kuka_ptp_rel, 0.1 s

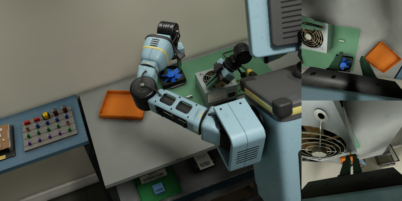R joints 108 10 -99 87 93 -36 -10, 500 149 124, 9 69 -72, -99 12 0, 8. L joints 115 45 -81 85 -89 100 -142, 560 295 221, 0 -1 -100, 3 100 -1, 52. Torso joints 441. Base. Camera -572 575 1235, 69 -10 -71, -26 -96 -13

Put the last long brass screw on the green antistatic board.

R: PTP_REL {A1 2.83, A2 0.21, A3 -1.40, A4 2.74, A5 -4.87, A6 1.02, A7 10.21}
R: GRIP(5.9)
L: PTP_REL {A1 0.01, A2 0.09, A3 0.02, A4 0.15, A5 0.02, A6 0.00, A7 0.06}
